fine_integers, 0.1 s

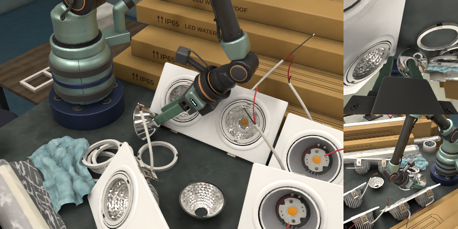R 167 116 51, -57 -40 -72, 57 -82 0, 33. Camera 762 -181 581, -69 37 -62, 47 88 0
16732,11645,5051,25959,8099,-10505,3310

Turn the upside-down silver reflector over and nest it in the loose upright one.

16561,11296,5134,25873,7947,-10764,3318
